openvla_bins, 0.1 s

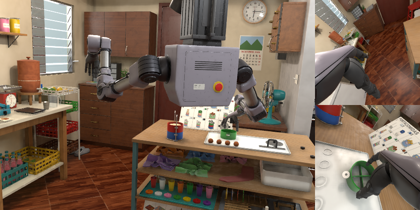R 522 163 2008, -4 98 18, -64 -17 75, 96, tips 15 -3 125, 25 94 126, 5 134 117, -11 40 66, -27 38 60. L -380 -181 1728, -4 98 18, 26 18 -95, 96, tips 15 12 123, 26 -105 124, 5 -106 125, -16 -106 122, -40 -102 103. Base. Camera 1357, 4 -98 -18

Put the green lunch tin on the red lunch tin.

128 137 130 128 128 128 255 128 128 128 128 128 128 128 128 128 128 128 128 128 128 128 128 128 128 128 128 128 255 128 128 128 128 128 128 128 128 128 128 128 128 128 128 128 128 128 128
